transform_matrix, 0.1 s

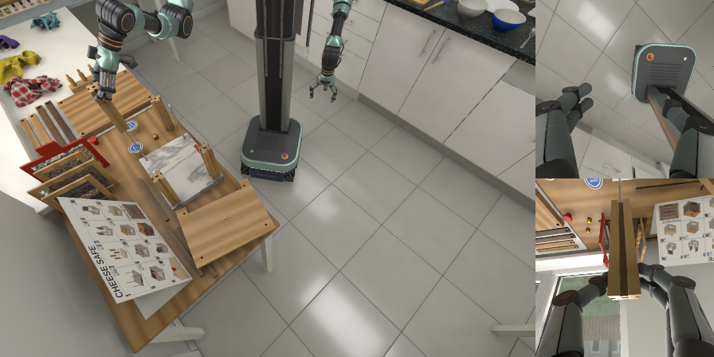R 679 -410 1187, 49 -42 -76, 66 75 1, 29, tips 0 -24 145, 12 23 146, -12 23 146. L 114 289 778, 1 0 -100, 0 -100 0, 90, tips 0 54 145, 12 -53 147, -12 -53 147. Base. Camera 1201 235 1734, -50 -12 -86, -19 98 -2
right matrix: -0.569 0.659 0.493 0.679 0.508 0.752 -0.419 -0.410 -0.647 0.012 -0.763 1.187; gripper: 0.029; thumb: 0.000 -0.024 0.145; index: 0.012 0.023 0.146; middle: -0.012 0.023 0.146
left matrix: 1.000 0.000 0.006 0.114 0.000 -1.000 -0.005 0.289 0.006 0.005 -1.000 0.778; gripper: 0.090; thumb: 0.000 0.054 0.145; index: 0.012 -0.053 0.147; middle: -0.012 -0.053 0.147
base: 0.000 0.000 0.000

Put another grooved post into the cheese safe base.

right matrix: -0.569 0.659 0.493 0.678 0.508 0.752 -0.419 -0.410 -0.647 0.012 -0.763 1.178; gripper: 0.015; thumb: 0.000 0.000 0.135; index: 0.012 0.003 0.140; middle: -0.012 0.001 0.138
left matrix: 1.000 0.000 0.006 0.113 0.000 -1.000 -0.005 0.289 0.006 0.005 -1.000 0.778; thumb: 0.000 0.054 0.146
